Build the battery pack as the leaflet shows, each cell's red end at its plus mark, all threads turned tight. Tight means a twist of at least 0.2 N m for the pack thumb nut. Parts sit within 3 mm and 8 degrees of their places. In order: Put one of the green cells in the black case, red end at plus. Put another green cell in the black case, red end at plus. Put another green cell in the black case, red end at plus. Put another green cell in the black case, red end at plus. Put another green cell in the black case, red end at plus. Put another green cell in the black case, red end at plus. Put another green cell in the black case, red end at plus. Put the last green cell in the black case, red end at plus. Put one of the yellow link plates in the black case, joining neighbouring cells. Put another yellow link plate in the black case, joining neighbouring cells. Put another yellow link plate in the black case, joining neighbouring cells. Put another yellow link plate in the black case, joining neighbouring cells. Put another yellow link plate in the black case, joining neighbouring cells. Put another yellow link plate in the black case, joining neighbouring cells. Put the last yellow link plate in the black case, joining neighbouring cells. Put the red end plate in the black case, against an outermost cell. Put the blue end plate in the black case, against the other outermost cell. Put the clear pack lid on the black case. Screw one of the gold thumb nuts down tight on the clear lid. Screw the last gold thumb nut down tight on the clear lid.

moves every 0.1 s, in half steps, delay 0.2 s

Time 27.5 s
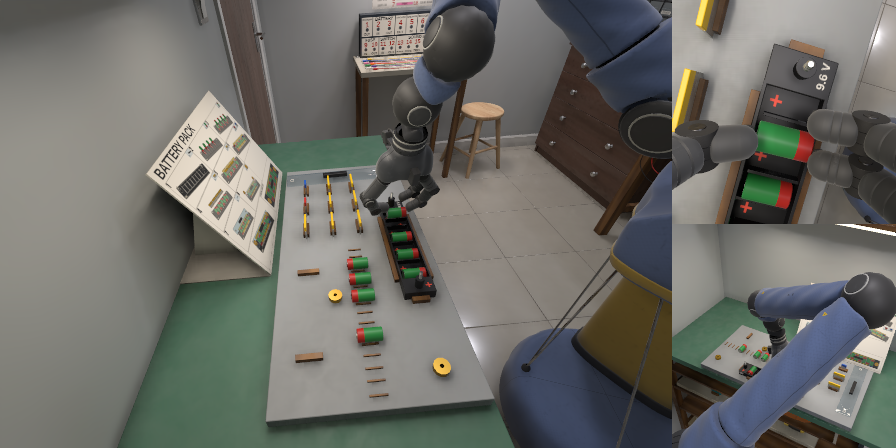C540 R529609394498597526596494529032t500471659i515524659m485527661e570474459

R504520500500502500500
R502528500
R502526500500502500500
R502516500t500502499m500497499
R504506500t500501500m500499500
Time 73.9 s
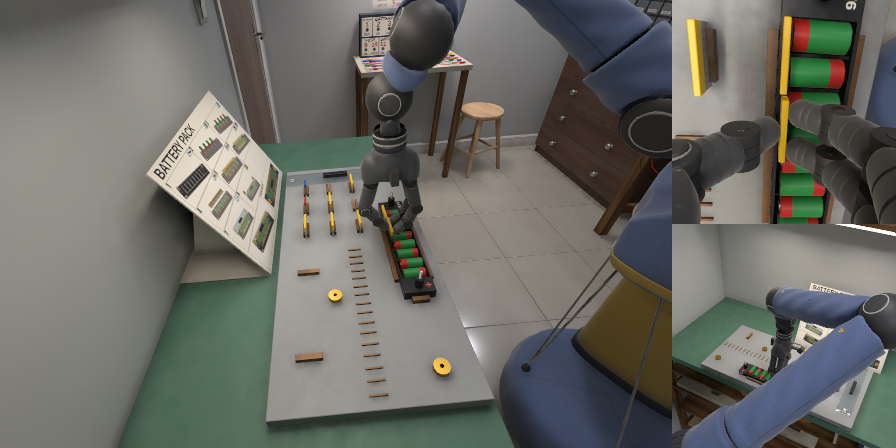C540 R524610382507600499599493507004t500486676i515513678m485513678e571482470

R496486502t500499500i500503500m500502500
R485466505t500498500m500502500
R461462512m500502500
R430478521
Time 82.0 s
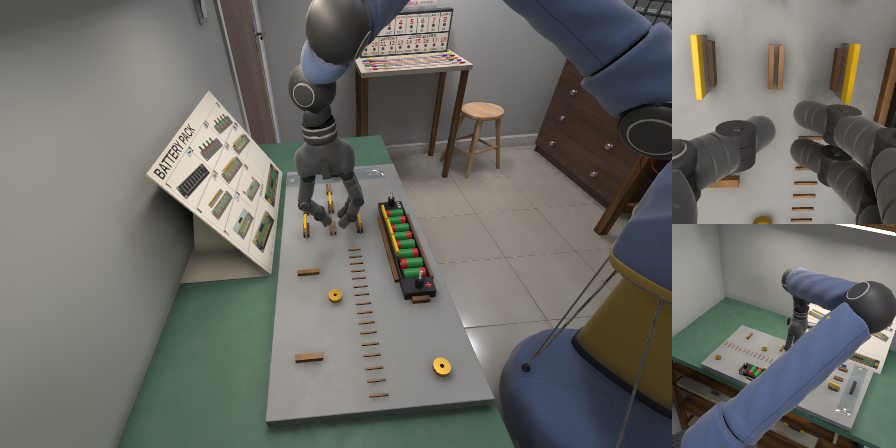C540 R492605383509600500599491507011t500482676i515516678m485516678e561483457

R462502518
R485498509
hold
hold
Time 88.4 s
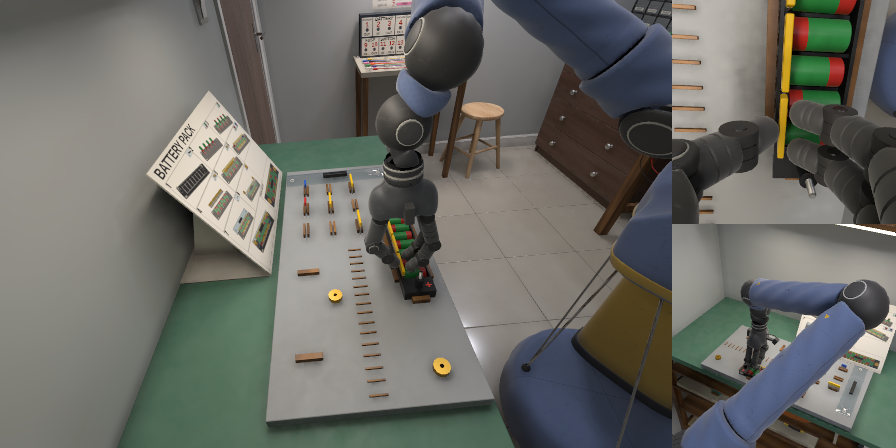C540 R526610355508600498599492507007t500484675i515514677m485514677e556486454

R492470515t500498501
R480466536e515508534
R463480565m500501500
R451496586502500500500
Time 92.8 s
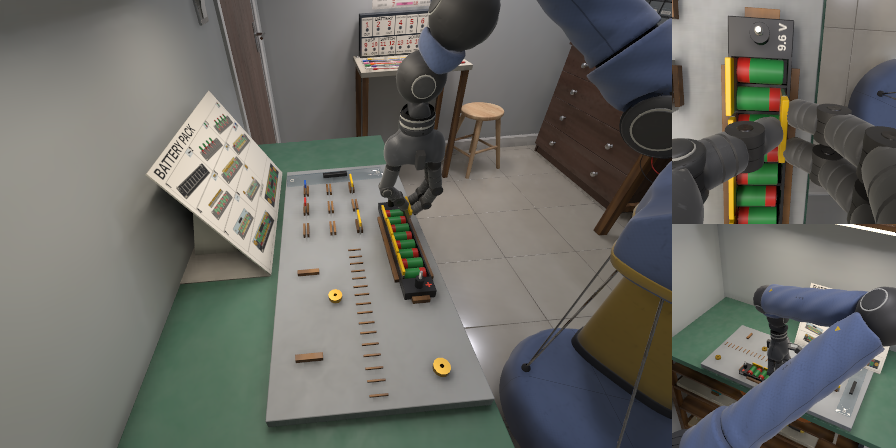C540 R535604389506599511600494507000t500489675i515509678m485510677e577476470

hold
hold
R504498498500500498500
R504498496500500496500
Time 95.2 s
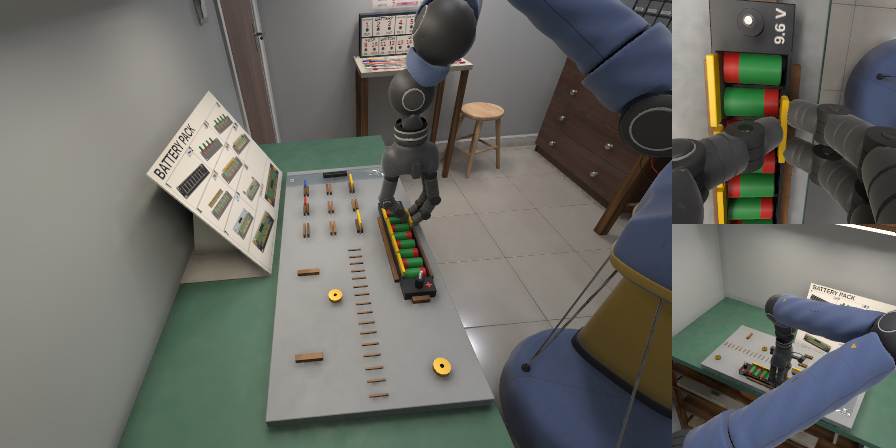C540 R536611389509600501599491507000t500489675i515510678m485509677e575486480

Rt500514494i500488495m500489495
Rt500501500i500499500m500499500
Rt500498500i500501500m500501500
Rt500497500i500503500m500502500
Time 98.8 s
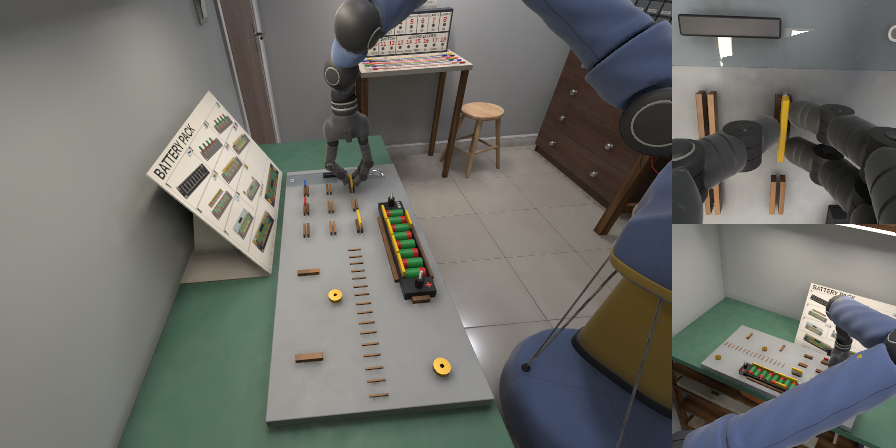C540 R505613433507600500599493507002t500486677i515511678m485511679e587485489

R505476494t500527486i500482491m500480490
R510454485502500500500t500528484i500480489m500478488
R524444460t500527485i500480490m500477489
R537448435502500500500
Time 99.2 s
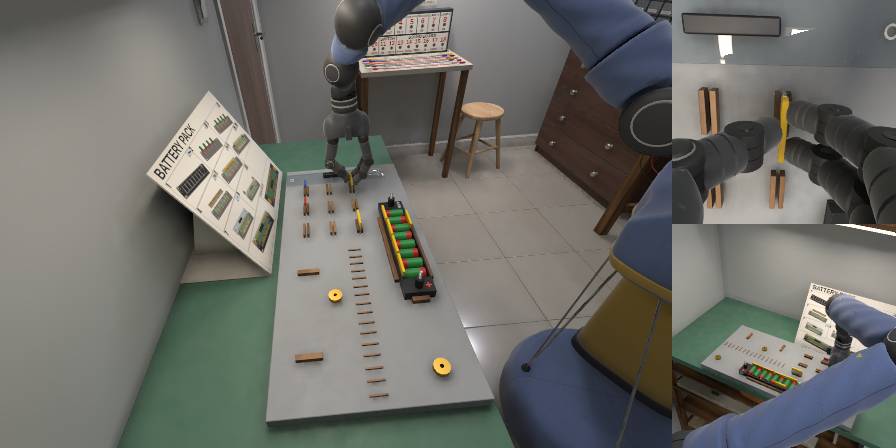C540 R505610432507600501599493507000t500488676i515510678m485509678e587484488

R544464420504500500500
R549482412504500498500
R549490410504500498500
R549490410504500500500
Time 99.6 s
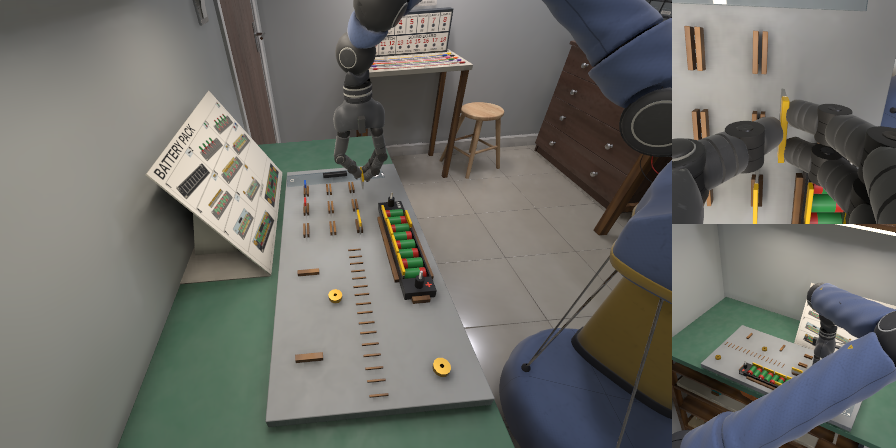C540 R514601416506600504600494507000t500489675i515510677m485509678e588476481

R551490411502500500500
R551490411502500498500
R551490411502500498500
R549492409502500500500
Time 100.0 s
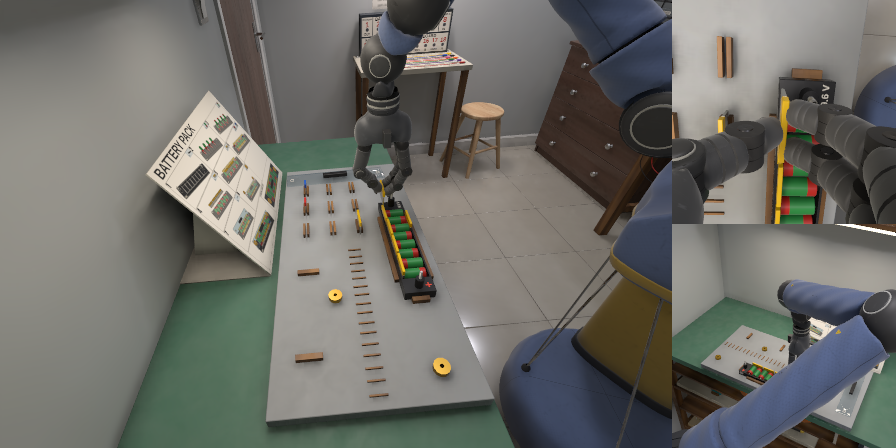C540 R523599399506600507600494507000t500489675i515510677m485509678e585472474

R549498410502500500500e458506460
R546508418502500498500e449516463
R532524445
R517532470
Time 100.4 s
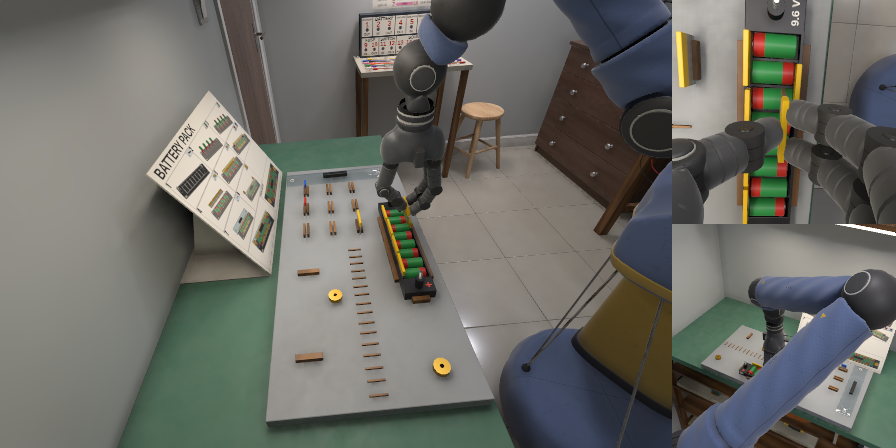C540 R534598381505599511600494507000t500489675i515510677m485509678e579468462

R509522489498500500500
R504506496
hold
hold
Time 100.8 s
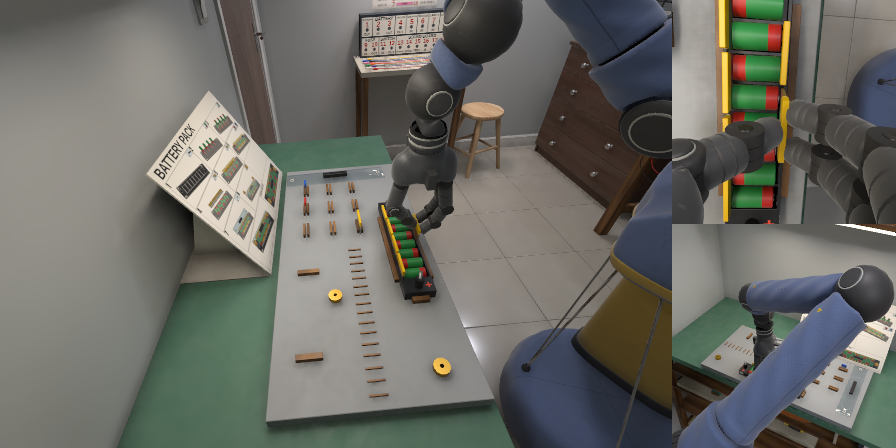C540 R537604375506599512600493507000t500489675i515510677m485509678e572470456

R502504500498500500500
R502512500498498498500
R502514502498498498500
R502510500
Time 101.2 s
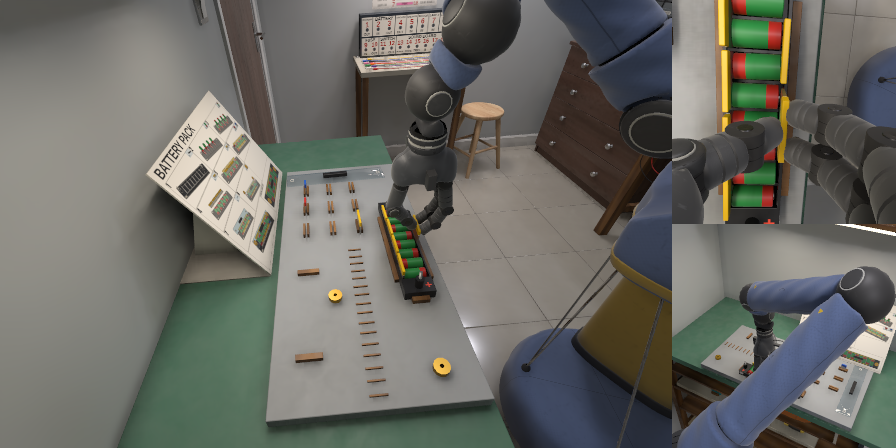C540 R537605375507599510599493508000t500489675i515510677m485509678e572471457

R504506500
R504504500
R504504500
R504504498
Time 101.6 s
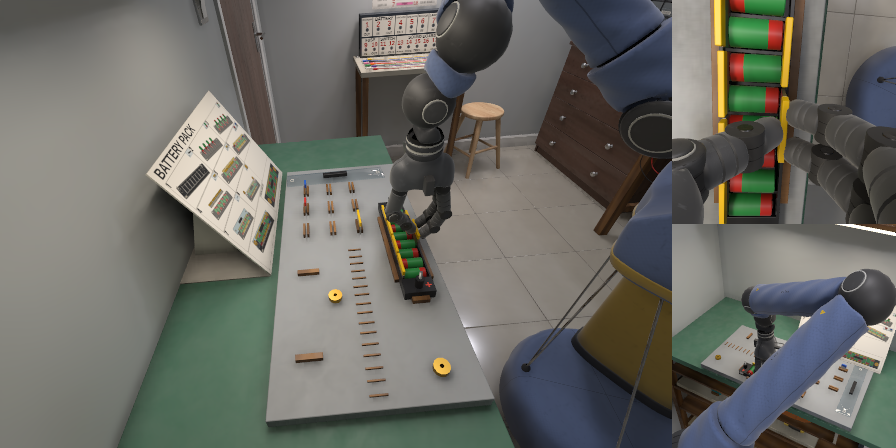C540 R537608375507599510599492508000t500489675i515510677m485509678e571472458

R504504496
R503502494
R502500500492500499500
R501500506486500499500
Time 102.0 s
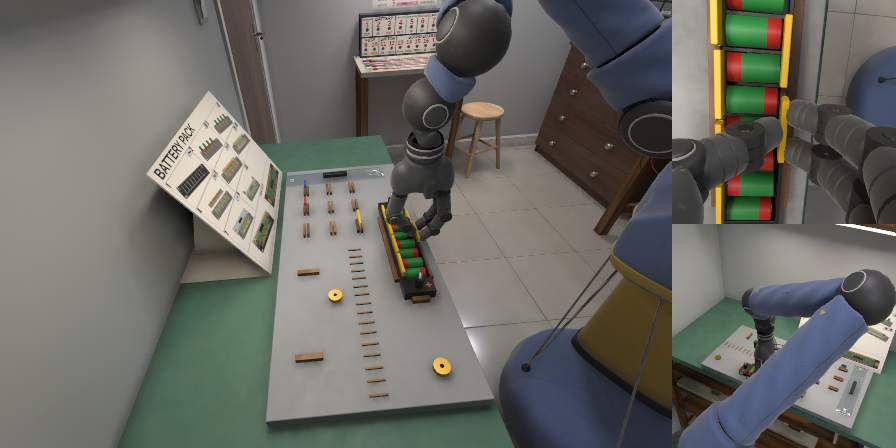C540 R537609375507599510599492508000t500489675i515510677m485509678e570473457

R501504508486500501500
R500506504488500501500
R502504500
hold
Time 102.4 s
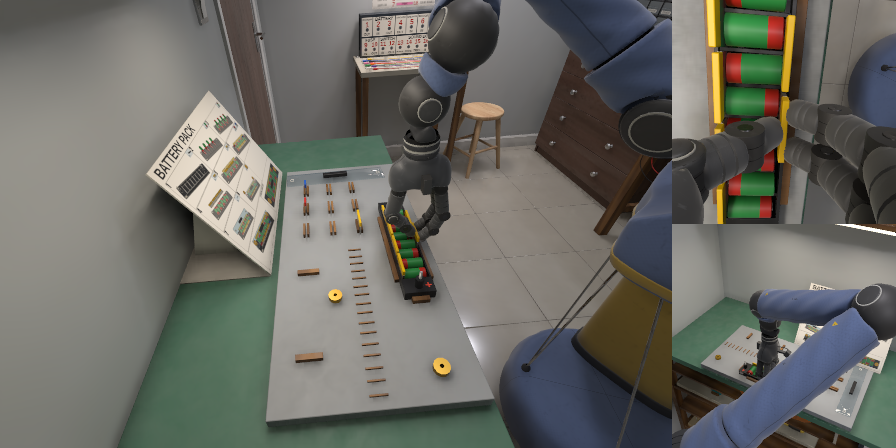C540 R537610376507600501599493509000t500489675i515510677m485509678e571478466

R502498498
hold
Rt500520490i500484492m500482491
Rt500507497i500494498m500494498
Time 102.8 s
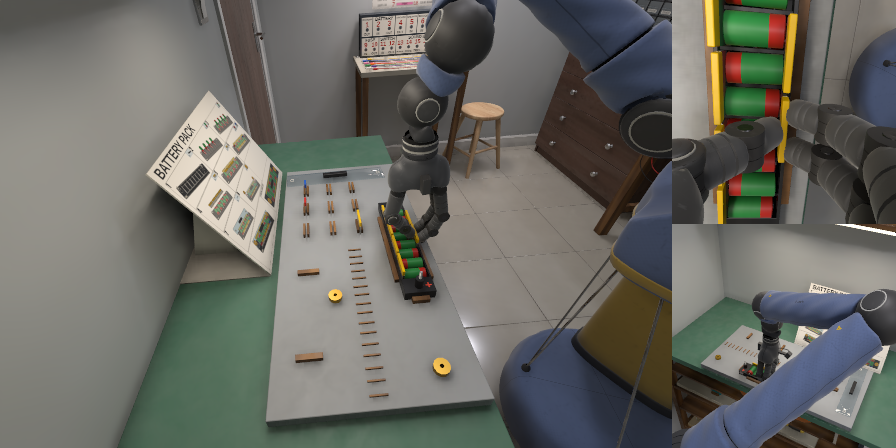C540 R537611376507600500599493509000t500489675i515510677m485509678e571480469

Rt500499500i500501500m500501500
Rt500498500i500502500m500502500
Rt500497500i500503500m500503500
Rt500497500i500503500m500503500
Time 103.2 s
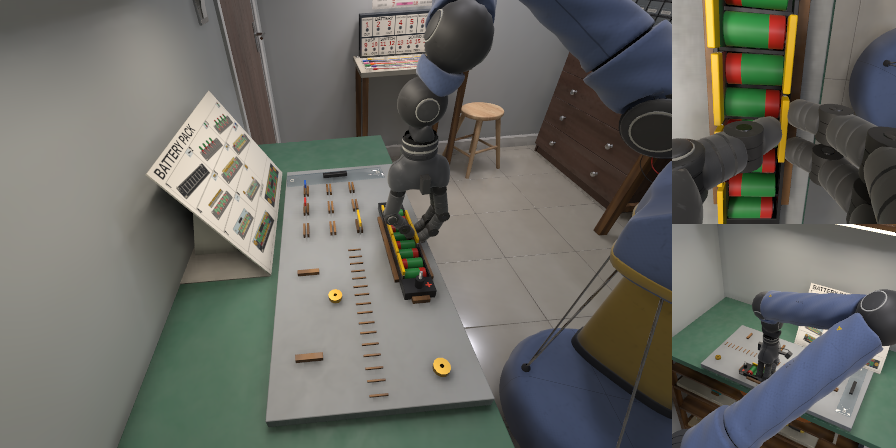C540 R537611376507600500599493509002t500487676i515512678m485511679e571480469

Rt500497500
Rt500497500
R502494500t500497500
R491476507
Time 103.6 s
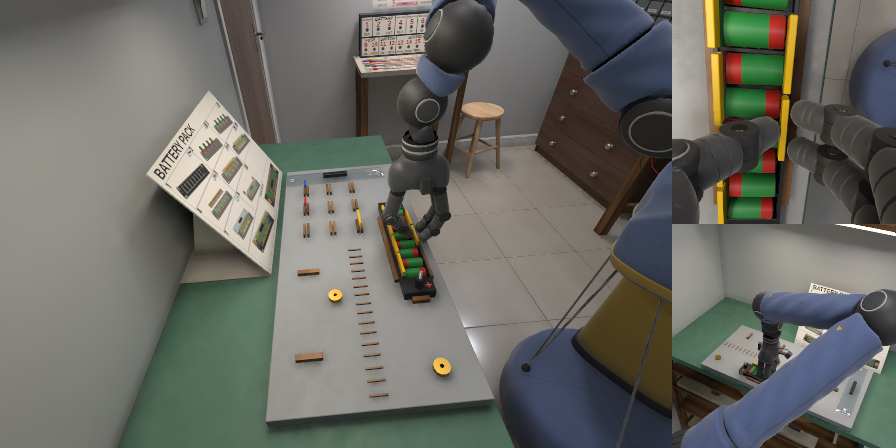C540 R537611376507600500599493509007t500485675i515515678m485514679e571480469

R476458516t500499501i500501500m500502500
R449464531t500500501
R423484546502502500500i500501500
R406498555i500501500m500501499
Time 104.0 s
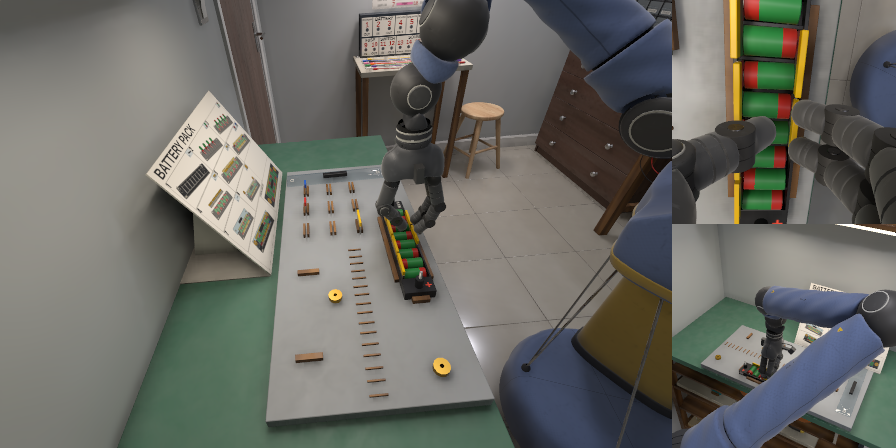C540 R533605378507600499599493509010t500482676i515515678m485515679e573479470

R406502555
R427506545t500499500
R453510529504500504500
R476506516
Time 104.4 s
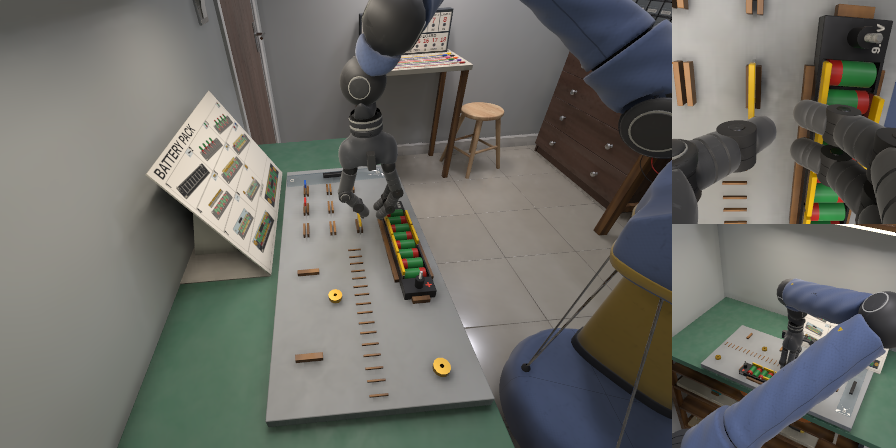C540 R511606390509600499599492508011t500483676i515516678m485516678e572480470

hold
hold
R502498498
R502500498
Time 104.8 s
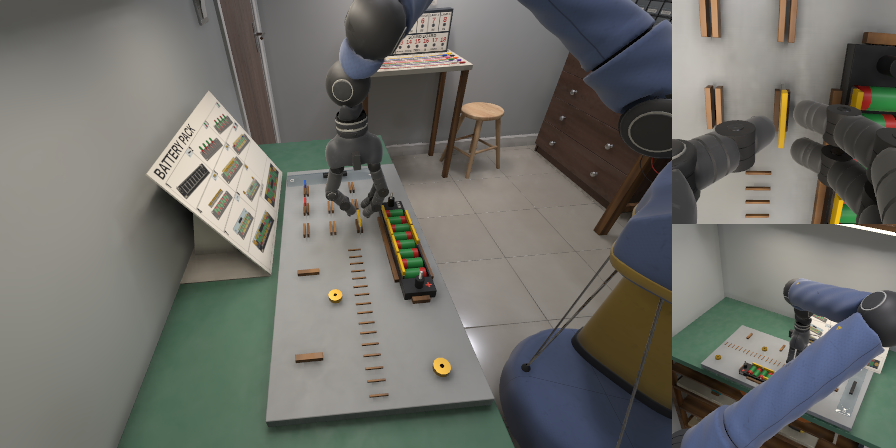C540 R508607393507600501599493508012t500482676i515516678m485516678e571480470

R502508498
R502518498
R502522500500502500500
R504520500t500504500i500496500m500497500
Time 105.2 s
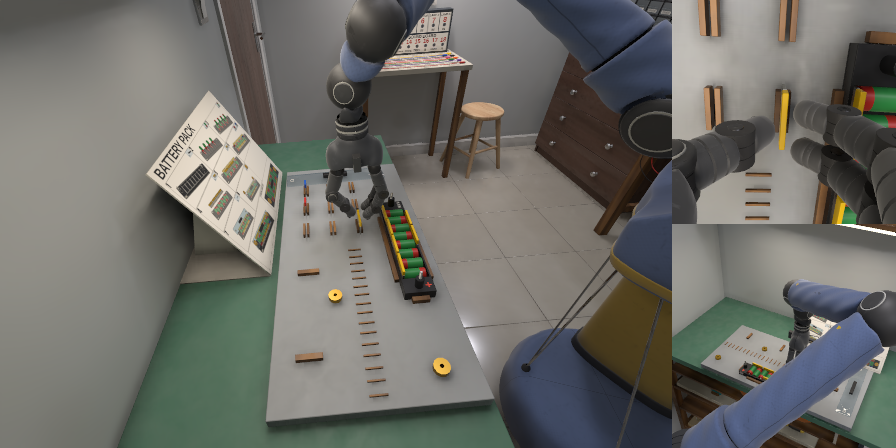C540 R508609392507600501599493508012t500482676i515516678m485516678e571481469

R504510500i500495500m500496500
R504502498t500504500
Rt500504500i500495500m500496500
Rt500504500i500495500m500496500
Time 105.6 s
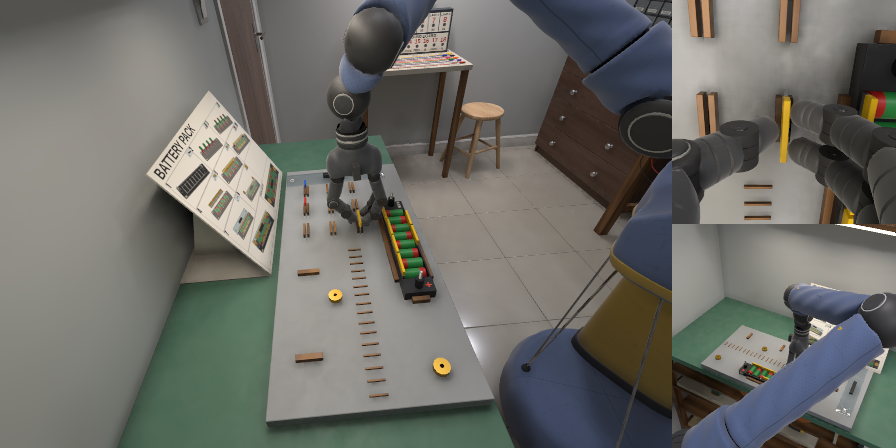C540 R508613392507600501600493507005t500485676i515513678m485514678e569483469

R502498500t500499500i500499500m500496500
Rt500505498i500496498m500497499
R502494498t500516492i500488494m500489495
R506476497t500526486i500480490m500482491
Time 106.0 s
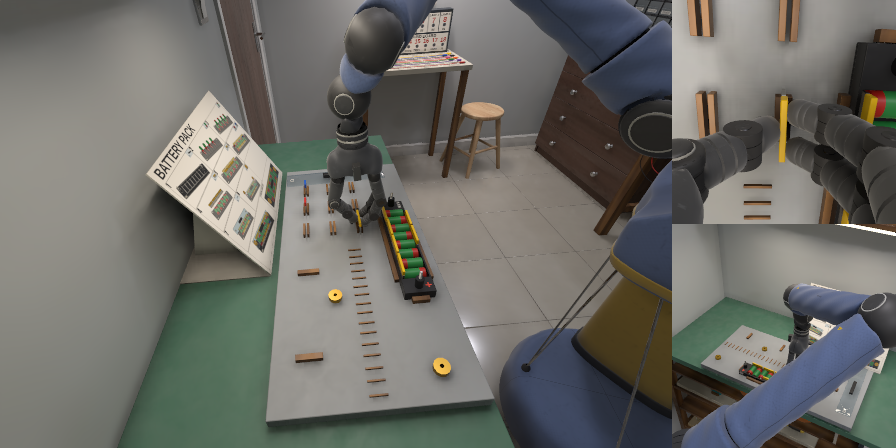C540 R508613392507600501600493507002t500486677i515511678m485511678e569483469

R513454489t500528484i500478489m500480489
R531444469502500500500t500527485m500480490
R549444449506500501500
R561460434508500501500t500526486i500478489
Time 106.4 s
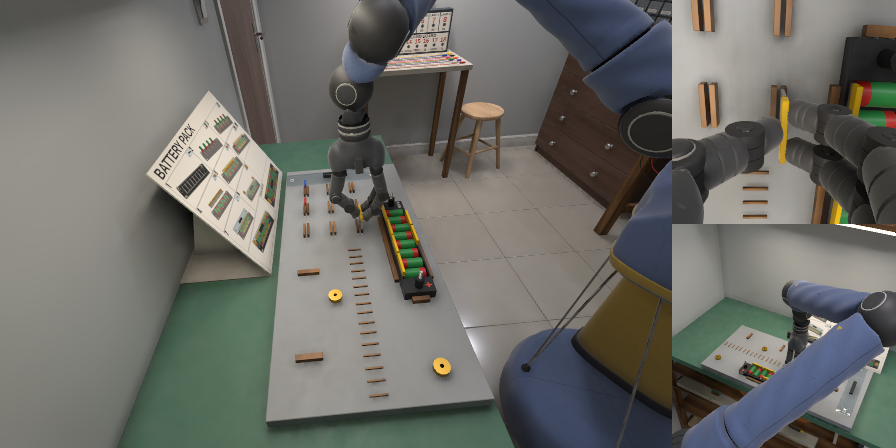C540 R510607391507600501600493507000t500489675i515510678m485510677e571481469

R568476428506500501500
R568486428506500499500e489480455
R570488429506500499500e483486452
R568496426506500499500e466508460
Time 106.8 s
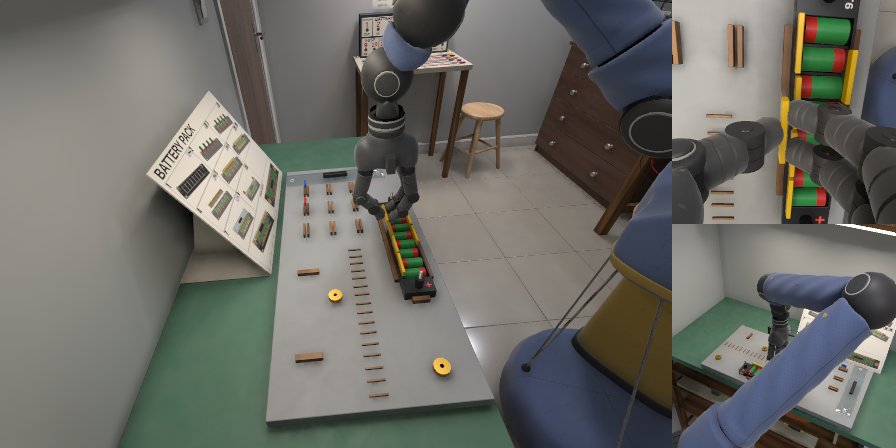C540 R523599377505600506600494507000t500489675i515510678m485510677e573472460

R565506432504500498500e464514462
R545522456502500498500e469512469
R525530476e474514479
R511522491e482516494
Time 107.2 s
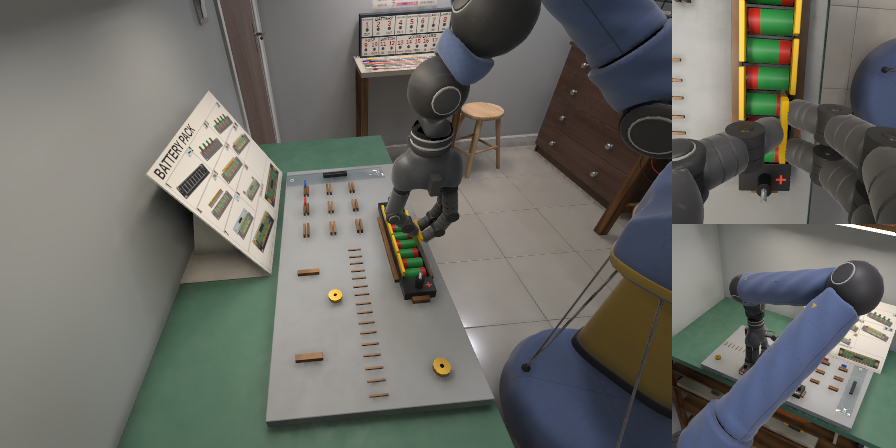C540 R537601362505599512600494506000t500489675i515510678m485510677e567470448

Re492512503
hold
hold
R502504502
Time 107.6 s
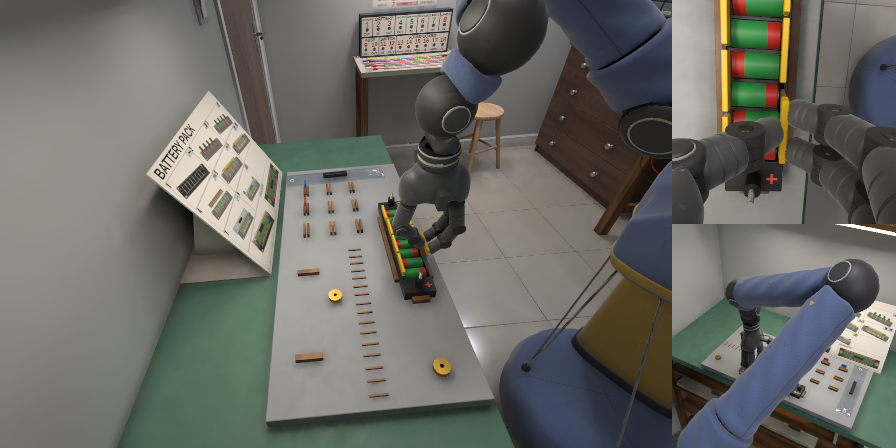C540 R538604361506599511600493506000t500489675i515510678m485510677e565472447

R500510504498502498500
R500512504
R502510502
R504506500
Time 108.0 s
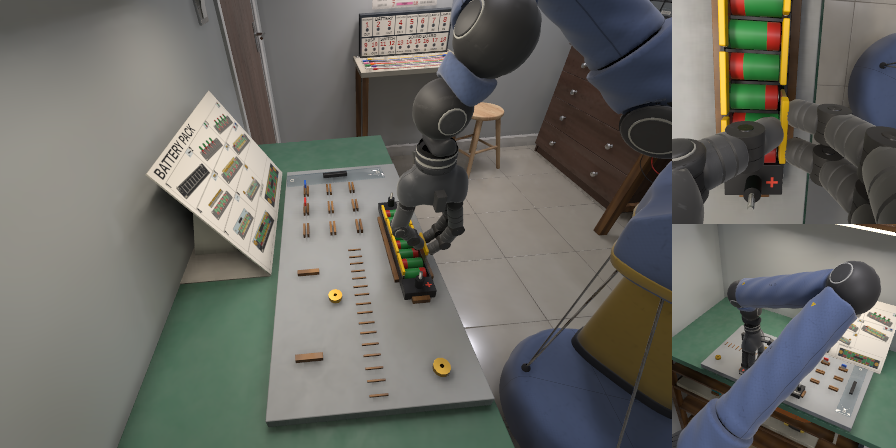C540 R537606362507599510600492506000t500489675i515510678m485510677e564473448

R504504498
R504504498
R504506500
R502504498
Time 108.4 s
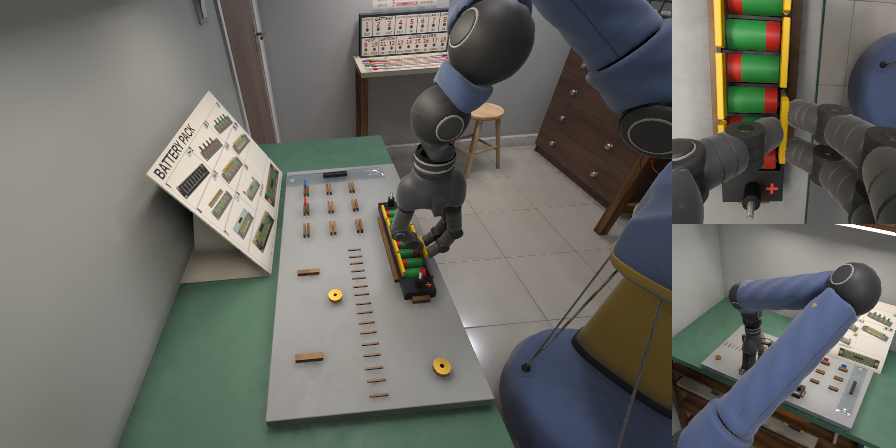C540 R538608362507599510600492506000t500489675i515510678m485510677e563474448

R502502496498500502500
R502500500492500501500
R501502506486500499500
R501504508486500499500
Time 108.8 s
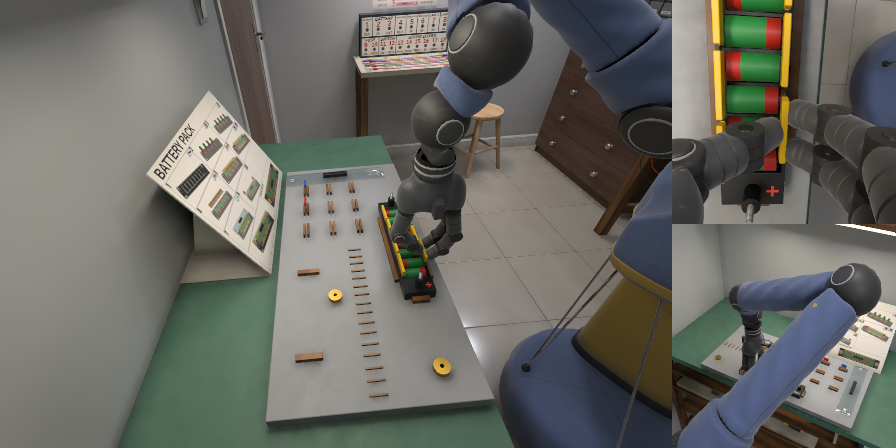C540 R538609362507599509600493506000t500489675i515510677m485510677e562475448

R502506504488500499500
R502504500
hold
hold
